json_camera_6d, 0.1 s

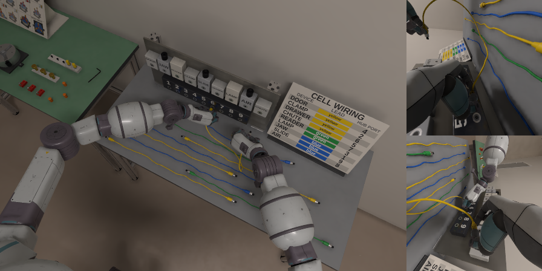R 189 -2 1164, 37 -37 85, -88 -43 20, 2, tips 24 42 133, 27 71 135, 9 56 78. L 35 -119 1380, 37 -37 85, -88 -42 20, 1, tips 24 -42 133, 27 -71 136, 9 -56 78. Base. Camera 1279, 0 -42 -91
{"right": {"position": [0.189, -0.002, 1.164], "rotation": [-0.290, 0.827, 0.482, -0.883, -0.425, 0.197], "gripper": 0.002, "thumb": [0.024, 0.042, 0.133], "index": [0.027, 0.071, 0.135], "middle": [0.009, 0.056, 0.078]}, "left": {"position": [0.035, -0.119, 1.380], "rotation": [-0.287, 0.824, 0.488, -0.883, -0.425, 0.198], "gripper": 0.001, "thumb": [0.024, -0.042, 0.133], "index": [0.027, -0.071, 0.136], "middle": [0.009, -0.056, 0.078]}, "base": [0.000, 0.000, 0.000]}

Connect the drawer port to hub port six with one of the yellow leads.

{"right": {"position": [0.186, -0.003, 1.166], "rotation": [-0.290, 0.826, 0.483, -0.883, -0.425, 0.197], "gripper": 0.000, "thumb": [0.024, 0.047, 0.131], "index": [0.028, 0.066, 0.132], "middle": [0.009, 0.055, 0.079]}, "left": {"position": [0.033, -0.117, 1.375], "rotation": [-0.287, 0.824, 0.489, -0.883, -0.425, 0.198], "gripper": 0.000, "thumb": [0.025, -0.041, 0.133], "index": [0.028, -0.071, 0.136], "middle": [0.009, -0.056, 0.078]}, "base": [0.000, 0.000, 0.000]}
